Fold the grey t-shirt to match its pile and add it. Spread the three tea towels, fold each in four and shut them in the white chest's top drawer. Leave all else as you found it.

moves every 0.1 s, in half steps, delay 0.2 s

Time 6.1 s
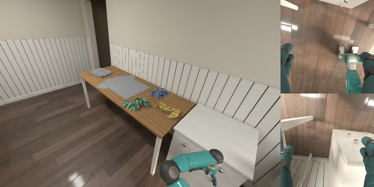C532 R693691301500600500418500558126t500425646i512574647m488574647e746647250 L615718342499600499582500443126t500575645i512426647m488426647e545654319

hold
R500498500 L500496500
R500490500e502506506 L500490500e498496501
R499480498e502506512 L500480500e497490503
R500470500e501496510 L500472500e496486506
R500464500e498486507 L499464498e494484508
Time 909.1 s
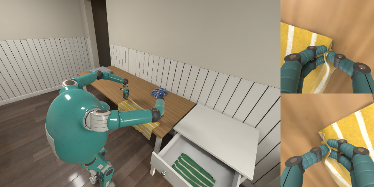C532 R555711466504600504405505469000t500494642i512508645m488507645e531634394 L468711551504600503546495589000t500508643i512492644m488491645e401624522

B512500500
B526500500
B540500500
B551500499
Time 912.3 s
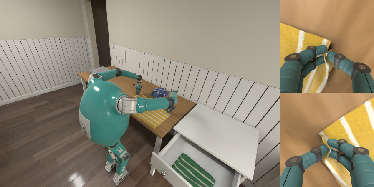C532 R591715502498600500404498472000t500494642i512508645m488507645e564637435 L504715587499600498545502589000t500508643i512492645m488491645e443629557

Lt500492497
hold
R500502500 L499502499
R499504499 L499504499
R499504499 L499504499i500507498
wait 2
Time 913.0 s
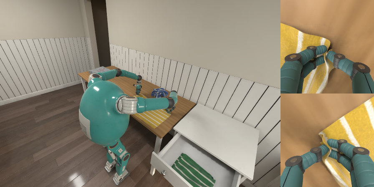C532 R591715502498600500404498472000t500494642i512508645m488507645e564637435 L504716587499600498545502589000t500508643i512491645m488491645e442629557

Lm500507497
Lt500491496i500507497
Rt500504499i500496499m500496499 Lt500493497i500505498m500505498
R503502500t500498501i500500501m500501501 L500500503t500499500i500501500m500501500
R504502501t500491503i500506502m500507502 L501500504t500507502i500495501m500495501
R504500501t500493502i500504501m500505501 L503502503t500506502m500496501
R506500503t500489502i500509501m500510501 L503500506t500511501i500491500m500492501
R507500502t500497501i500503501m500503501 L503500506t500504501i500497501m500498501
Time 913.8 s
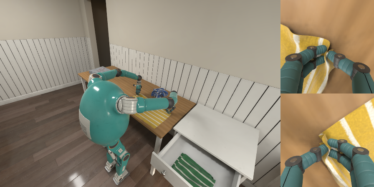C532 R592716502498600500404498472004t500490644i512510646m488510646e564638436 L504716588499600498545502589005t500511645i512489646m488489646e443630556

R507500502t500493500i500507500m500507500 L503500506t500507500i500493500m500493500
R506500503t500498500i500502500m500501500 L503502506t500502500i500498500m500498500
R506502503t500493500i500507500m500507500 L504500504t500506500i500493500m500493500
R504502501t500498500i500502500m500502500 L503500506t500501500i500498500m500498500
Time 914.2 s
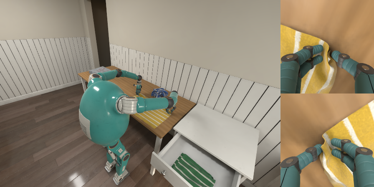C532 R593716502498600500404498472016t500483646i512516647m488516647e563638437 L505716589499600498545502589017t500518646i512484647m488484647e444630556

R507500502t500493500i500507500m500507500 L503500506t500506500i500493500m500493500
R507500502t500499500i500501500m500501500 L503502506t500501500i500499500m500498500
R506502503t500493500i500507500m500507500 L503502506t500507500i500493500m500493500
R506502503t500499500i500502500m500502500 L503500506t500502500i500499500m500499500
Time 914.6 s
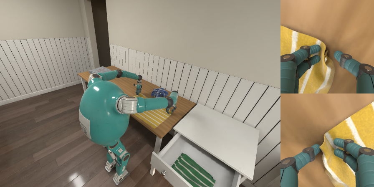C532 R595716503498600500404498472028t500477646i512522647m488522647e562638438 L505716590499600498545502589029t500523646i512477647m488477647e446632554

R506500503t500492500i500508500m500508500 L503500506t500507500i500493500m500493500
R507500502t500499500i500501500m500501500 L503500506t500501500i500498500m500499500
R506500500t500493500i500507500m500507500 L503502506t500507500i500493500m500493500
R506500500t500499500i500501500m500501500 L503502506t500501500i500499500m500499500
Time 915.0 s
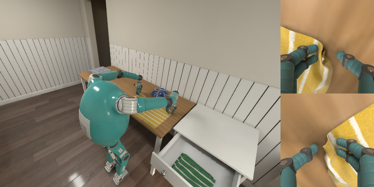C532 R596716503498600500404498472039t500471646i512527647m488527647e561639440 L506716591499600498545502589039t500529646i512473647m488472647e448633553

R504502501t500494500i500506500m500506500 Lt500505500i500495500m500495500
Rt500496500 L501500501
R501500501 L501500501
Lt500502500m500498500
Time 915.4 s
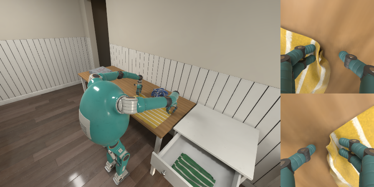C532 R597716503498600500404498472045t500468646i512530647m488530647e561639441 L506716592499600498545502589045t500532646i512469647m488469647e449634552

hold
hold
R500488500 L500490500
R503478500 L501478501
R504472501 L501470504
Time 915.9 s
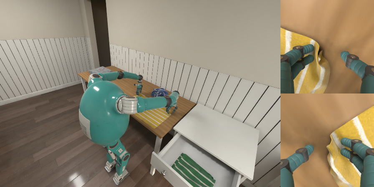C532 R597716503498600499404498472052t500465646i512534647m488534647e561639441 L507716592499600498545502589051t500535646i512467647m488466647e449633552

R503474500 L501472504
R503474500 L501474504
R503476500 L501476501
R501484501 L500484500
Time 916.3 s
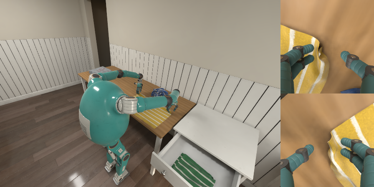C532 R598710504498600500404498472052t500465646i512534647m488534647e562636440 L507710593499600498545502589051t500535646i512467647m488466647e448630553

hold
R500500500
hold
hold
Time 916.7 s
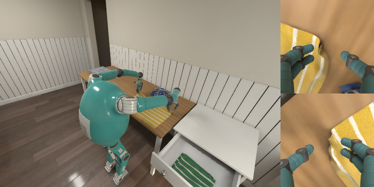C532 R598708504498600500404498472052t500465646i512534647m488534647e562635440 L507708593499600498545502589051t500535646i512467647m488466647e448628554

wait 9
R497502500t500501500i500499500m500499500 L500502494500504500500t500499500i500501500m500501500
R492504500500496500500t500505499i500496499m500497499 L499504490500506500500t500495499i500503499m500503499
R489508500501494499500t500504500i500496500m500496500 L496506487501508499500t500496500i500503500m500503500
R487510501501492499500t500505500i500495500m500495500 L495510483501508499500t500495500i500505500m500505500
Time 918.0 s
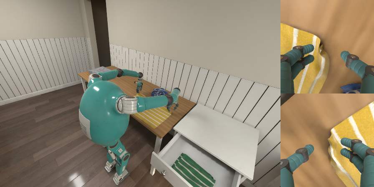C532 R597708504498600499404498472051t500465646i512534647m488534647e562635440 L507708592499600498547502588051t500535646i512467647m488467647e447628554

R489512503501492499500t500504500i500495500m500496500 L495512486501510499500t500496500i500504500
R491514503500494497500t500505500i500495500m500495500 L497516489501510499500t500495500i500505500m500505500
R494516500499496499500t500504500i500495500m500495500 L497518494t500496500i500505500m500505500
R496518499500496500500i500498500m500498500 L499518496500504500500t500498500i500501500m500501500
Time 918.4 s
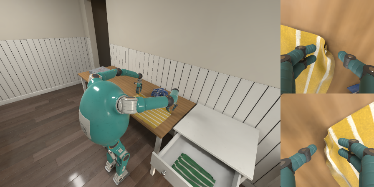C532 R595710504499600500406500467040t500471645i512528647m488529646e563635438 L506710589500600500553500585040t500529645i512472646m488471646e444627556

R497520500500496500500t500507498i500495499m500495499 L499520496500504500500t500494498i500504499m500504499
R499520501500496500500t500501500i500499500m500499500 L499520499500504500500t500499500i500501500m500501500
R499518501t500504499i500496499m500496499 L499518499t500496499i500503499m500503499
R500512500500498500500t500499501i500500501m500499500 L500512500t500501501i500501501m500501501
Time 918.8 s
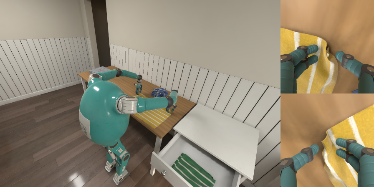C532 R594714504500600500407500464030t500477645i512523646m488524646e563637438 L505714588500600500556500583031t500524645i512476646m488475646e443629556

R500506500t500502500i500498500m500498500 Lt500497500i500502500m500502500
Rt500498501i500501501m500501501 Lt500501501i500500501m500500501
Ri500501500
hold
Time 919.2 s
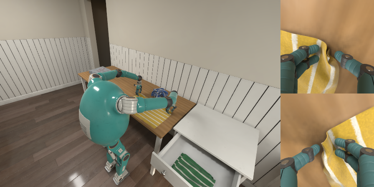C532 R594716504500600500407500463027t500478645i512522647m488522646e562639439 L505716588500600500556500583028t500522645i512477646m488477646e444631556

Rt500502500i500498500m500497500 L500502500t500498500i500503500m500503500
R500502500t500504499i500496499m500497499 L500504500t500496499i500503499m500503499
Rt500502500i500497500m500497500 L500504500t500498500i500503500m500503500
R500502500t500504499i500497499m500497499 Lt500496499i500503499m500503499
Rt500499500i500501500m500501500 Lt500501500i500499500m500499500
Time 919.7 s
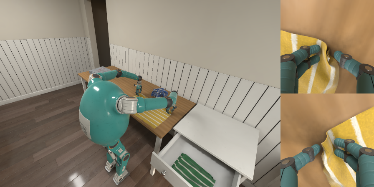C532 R594717504500600500407500463025t500479645i512520646m488521646e562639439 L505717588500600500556500583025t500521645i512479646m488479646e444631556

Rt500499500i500501500m500500501 Li500500501m500500501
Rt500499501m500500501 Li500500501m500500501
Rt500499500m500501500 Li500499500m500499500
Rt500503499i500497500m500497499 Lt500496500i500503499m500503499
Rt500503500i500498500m500496500 Lt500498501i500504500m500504500
Rt500502500i500499500m500498500 Lt500499500i500502500m500502500
Rt500506499i500496499m500495499 Lt500494498i500506498m500506498
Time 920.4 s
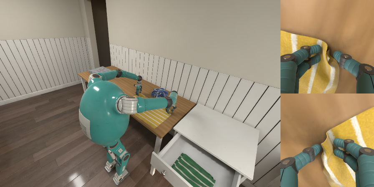C532 R594717504500600500407500463021t500481645i512519646m488519646e562639439 L505717588500600500556500583021t500519645i512481646m488481646e444631556

Rt500501500i500499500m500499500 Lt500497499i500502499m500502499
Rt500504499i500496499m500496499 Lt500495499i500504499m500504499
Rt500498501i500501501m500501501 Lt500502501i500498501m500498501
Rt500503499i500498499m500497499 Lt500498500i500502500m500502500
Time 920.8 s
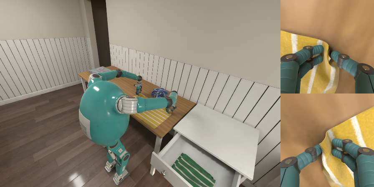C532 R594717504500600500407500463014t500484644i512516646m488515646e562639439 L505717588500600500556500583013t500515644i512485646m488485646e444631556

Rt500508497i500494498m500494498 Lt500501501i500500501m500500501
Rt500512496i500491497m500491497 Lt500498500i500502500m500502500
Lt500501501i500500501m500500501
Rt500506498i500495499m500494498 Lt500497499i500502499m500502499
Rt500504499i500496500m500495499 Lt500499500i500502500m500502500
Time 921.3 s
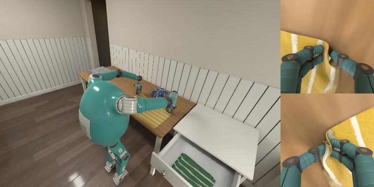C532 R594717504500600500407500463000t500492642i512510644m488510644e562639439 L505717588500600500556500583012t500515645i512486646m488486646e444631556

Lt500497499i500503499m500503499
Lt500493497i500505498m500505498
Rt500504499i500496499m500495499 Lt500500501i500500501m500499500
Rt500505498i500495498m500494498 Lt500497500i500502500m500502500
Rt500506498 Lt500494498i500506498m500505499
Lt500490496i500509497m500508498
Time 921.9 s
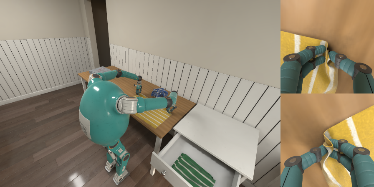C532 R594717504500600500407500463000t500494642i512508645m488507645e562639439 L505717588500600500556500583005t500511644i512489646m488489645e444631556

Ri500495498 Lt500491496i500508497m500508497
Ri500494498m500494498 Lm500507498
hold
hold
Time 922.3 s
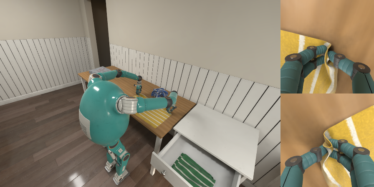C532 R594717504500600500407500463000t500494643i512508645m488507645e562639439 L505717588500600500556500583000t500508644i512491645m488492645e444631556

Rt500507497m500493497
R499494499 L500494500500502500500i500508497
R497484497 L499484499
R496470496501498499500e513476485 L496470496
R494462494e517470478 L493460493501500499500t500491496
R490456490501496499500e519470471 L490456490501502499500
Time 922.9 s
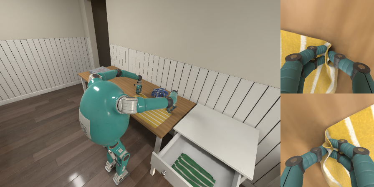C532 R594714504500600500407500462000t500494643i512508645m488507645e563637437 L505714588500600500557500582000t500508644i512492645m488492645e442628557

R485458484501494499500 L486458486501504499500
R482452481501492499500 L483452483m500507497
R476458476501492499500 L478456477501504499500
R474462473503490497500 L474462473503504497500
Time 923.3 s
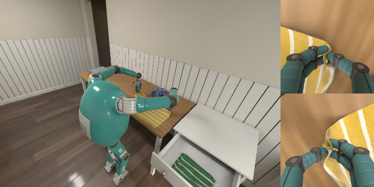C532 R591704501502600502409502459000t500494643i512508645m488507645e567630429 L502704585502600501558498581000t500506643i512494644m488493645e435619560

R471464470503488497500 L471464470503504497500
R468468467503488497500 L468470467503506497500
R467476465503488497500 L468476467503506497500
R465480464503486497500 L467480465503506497500
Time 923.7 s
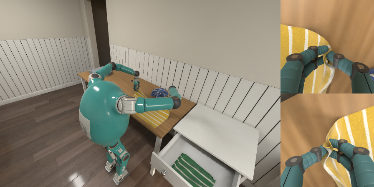C532 R584696494504600504413506451000t500494643i512508645m488507645e571625418 L496696579504600504561495579000t500506643i512494644m488493645e425611563

R465482464503486497500e506478455 L464482463504506499500e459468501
R464488463501486496500 L464486463506508497500
R462494461501486496500 L464492463504508496500
R461500460501486496500 L461500463503506497500
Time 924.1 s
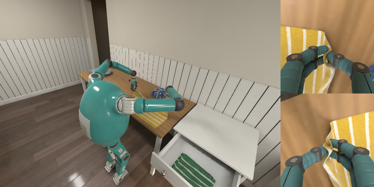C532 R578692487506600507418509444000t500494643i512508645m488507645e572622410 L490692572506600507564491576000t500506643i512494644m488493645e418606563

R461502463504486496500 L464502463503506497500
R462506464504486496500 L464506463503506497500
R464510463501486496500 L464510463504506499500
R465516464501486496500 L464516465506506497500
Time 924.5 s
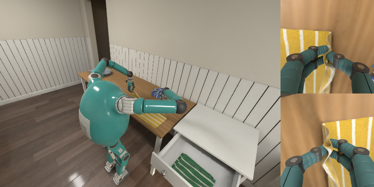C532 R570692479509599510425514436000t500494643i512508645m488507645e573620401 L482692564509599509568487572000t500506643i512494644m488493645e409603563

R467524465501486496500 L465524467506506497500
R468530467501488496500 L467530468503506497500e483504500
R469534468501490496500 L471534470501506499500
R475538474501490496500 L475538474503504500500
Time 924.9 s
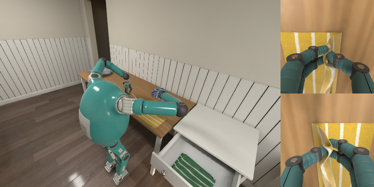C532 R562696471512598513432517428000t500494643i512508645m488507645e572620393 L474696556512598513571482568000t500506643i512494644m488493645e403603563

R479544478500492497500 L479544478504504499500
R485544484500494497500 L485544484
R490540490500496497500 L489542491501502499500
R493536493500496500500 L493536496
